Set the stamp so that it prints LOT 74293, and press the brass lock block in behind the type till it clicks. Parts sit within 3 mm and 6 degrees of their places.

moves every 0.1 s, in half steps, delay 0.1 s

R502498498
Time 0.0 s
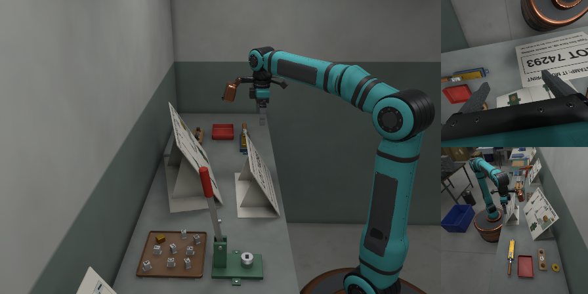C527 R540635584500600500502500400110

E509501
E533502
E567505
E600507
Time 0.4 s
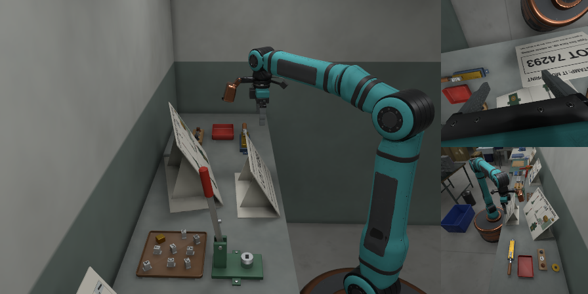C527 R540636584500600500502500400110

E623509
E631509
E622508
E598507
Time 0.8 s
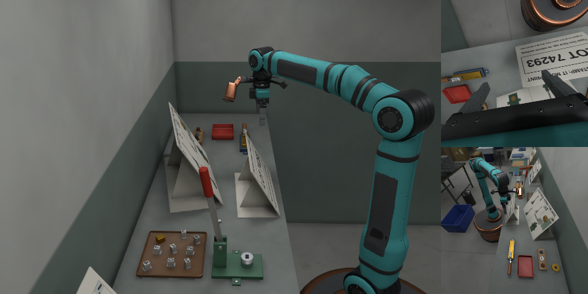C527 R540636584500600500502500400110

E563504
hold
hold
hold
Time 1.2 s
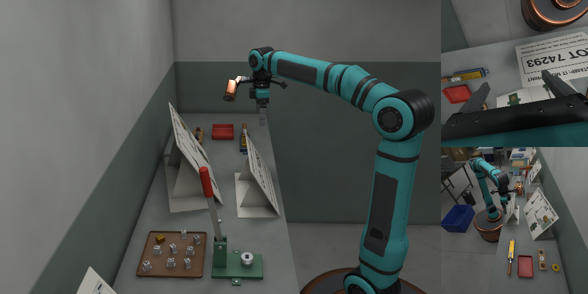C527 R540636584500600500502500400110

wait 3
E498501
E484513
E457536
E422566
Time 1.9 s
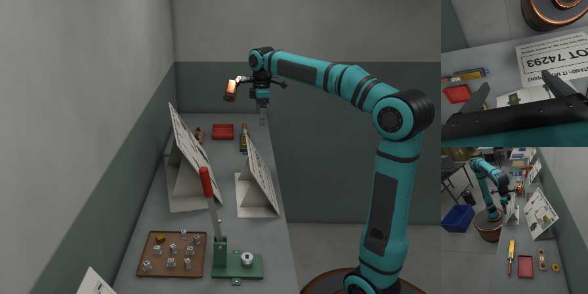C527 R540636584500600500502500400110

E391592
E371608
E367612
E380601
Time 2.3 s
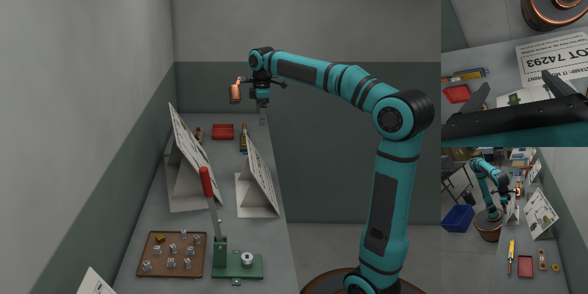C527 R540636584500600500502500400110

E408578
E444547
hold
hold
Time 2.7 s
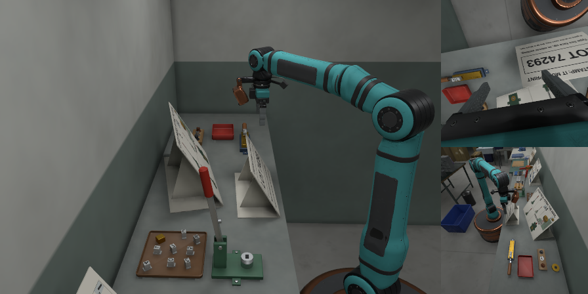C527 R540636584500600500502500400110

hold
hold
hold
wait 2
B500495500
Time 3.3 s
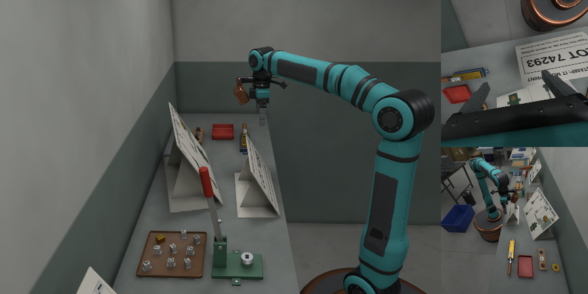C527 R540636584500600500502500400110

B499487500
B499478500
B498470500
B498462500
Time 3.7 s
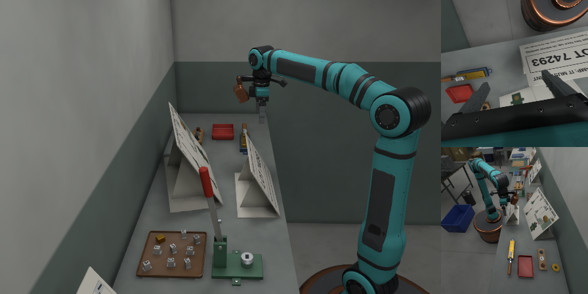C527 R541635591500600500502500400110

B498454501
B497447501
B497442500
B497437500
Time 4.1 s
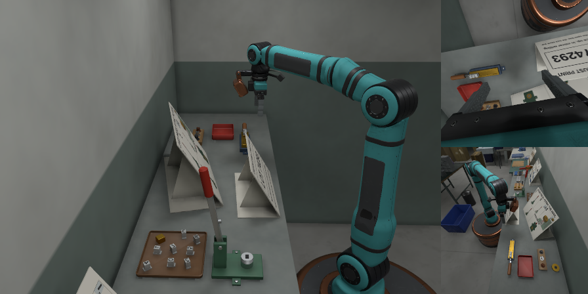C527 R541636611500600500502500400110

B497433500
B496429501
B496427500
B496427500
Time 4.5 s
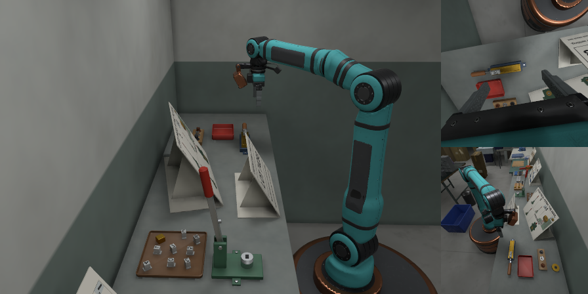C527 R542636643500600500502500400110

B496427500
R502496496 B496429501
B496431501
B497435500
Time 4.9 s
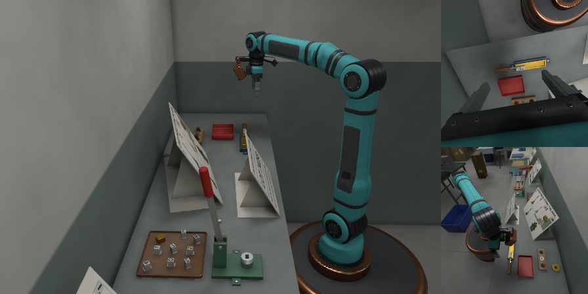C527 R543636669500600500502500400110

B497439500
B497444500
B497451501
B498458500
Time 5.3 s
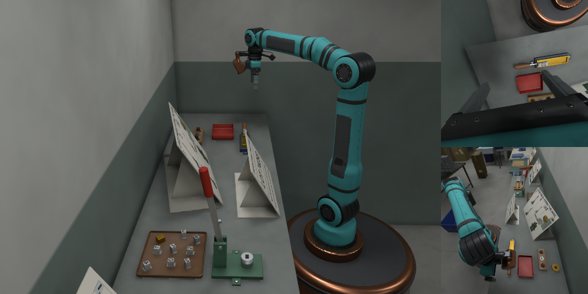C527 R544635694500600500502500400110

B498466500
B499474500
B499483500
B499491500
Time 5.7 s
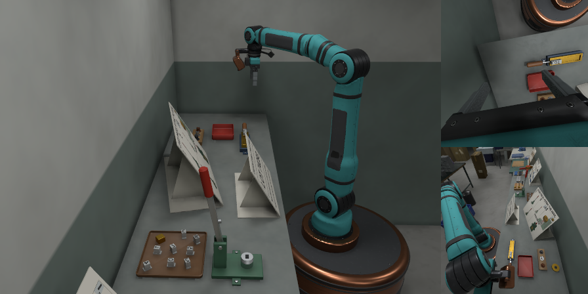C527 R544635708500600500502500400110

hold
hold
hold
hold
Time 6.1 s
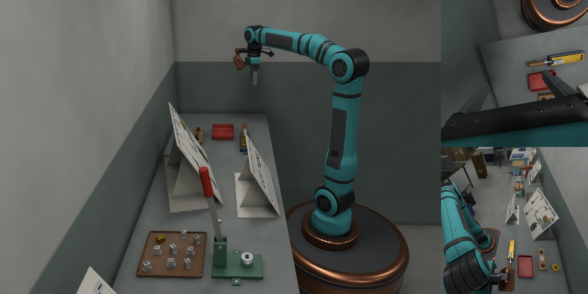C527 R544635709500600500502500400110

R498498486
R495498468502498502500
R487498436504494504500
R480498407508490506500
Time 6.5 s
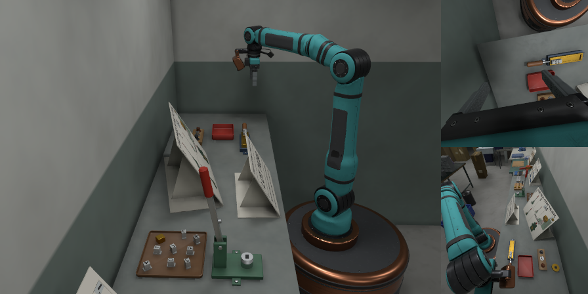C527 R543636706500600500503500400110

R472500379512488510500
R469500362515486517500
R466500355518484521500
R467500354518484524500
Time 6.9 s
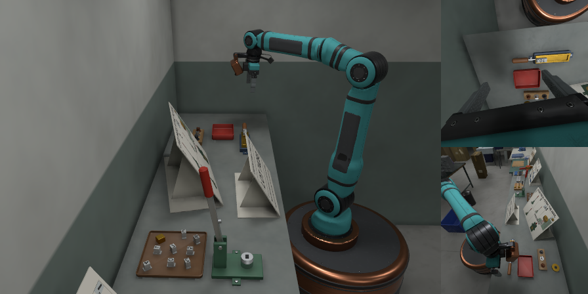C527 R538636684493599508510509401110

R465500355515482526500
R464500354513482526500
R463498352510480526500
R463498351507478526500
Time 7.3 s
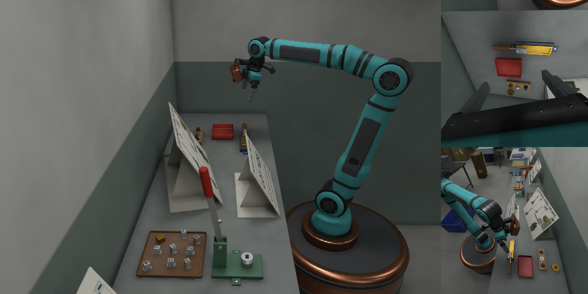C527 R531637657477596517519521404110

R462496349503476525500
R464498348499476520500
R465498347496476515500
R467498346493476510500
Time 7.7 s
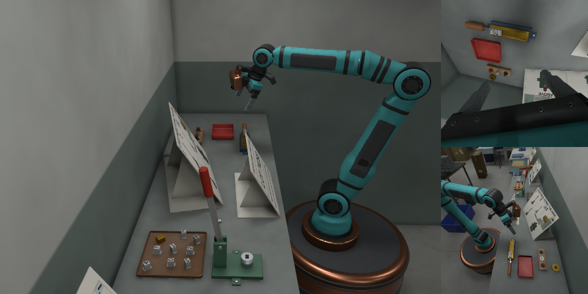C527 R523636626460591514531528409110

R467498346489476507500
R471496344490476505500
R476496343488476502500
R478496343488476501500
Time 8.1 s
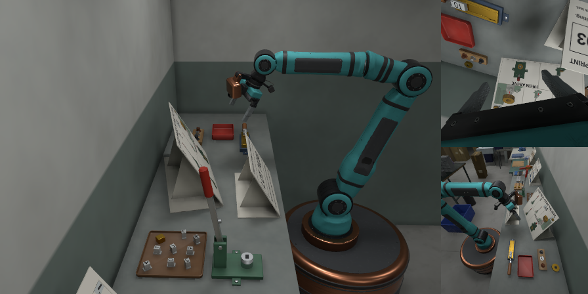C527 R518636598456590504543525413110

R479498343488476501500
R480500342488478501500
R481502341489478498500
R482504340489480498500
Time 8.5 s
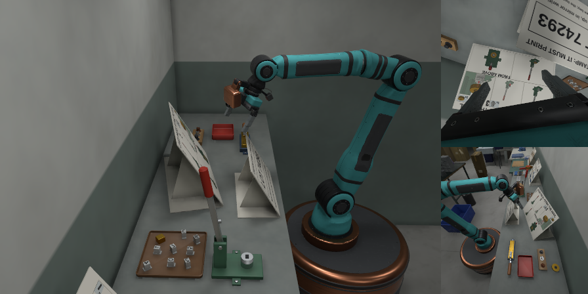C527 R515636573456590494553520418110

R480508342488482499500
R480510343488484499500
R477514345488486499500
R472518345488488499500
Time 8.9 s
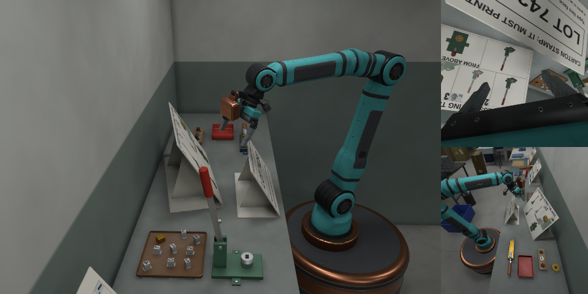C527 R510639540459590484563515424110

R467526348490490497500
R461532351490492497500
R452540357490494496500
R445546363489498498500
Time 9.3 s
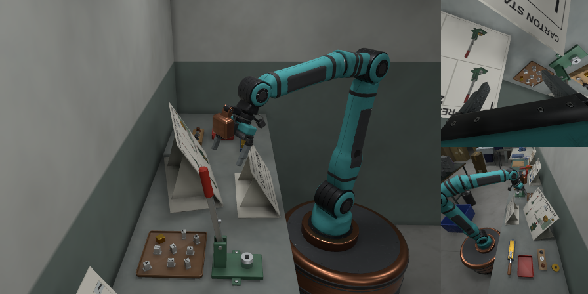C527 R503644513461589477567510426110

R438554369490500499500
R433560374490502499500
R426566382492502500500
R420570391490504502500
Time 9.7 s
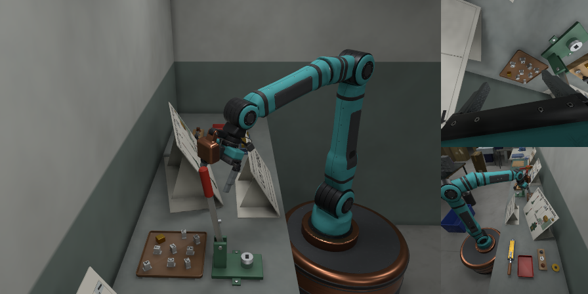C527 R493654492462589473566506425110

R419572399490506502500
R419572408490506502500
R426564424490506502500
R438554440
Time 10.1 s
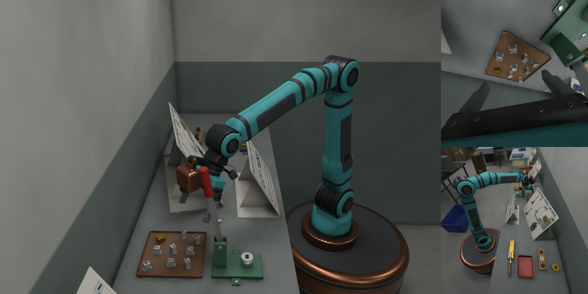C527 R478667474461587470564502423110

R456536462493504502500
R472524477
R488508490
R495502496
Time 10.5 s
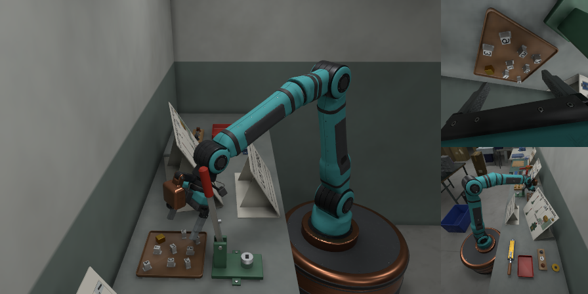C527 R470674467459586468562500422110

hold
hold
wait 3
R502494504
hold
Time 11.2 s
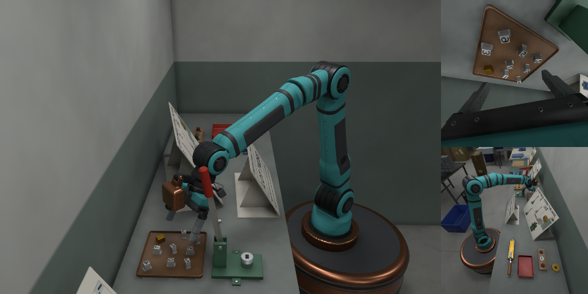C527 R470675466459585468562500422110

hold
R503496502
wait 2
R497498500500502500460
R490504500501504498460
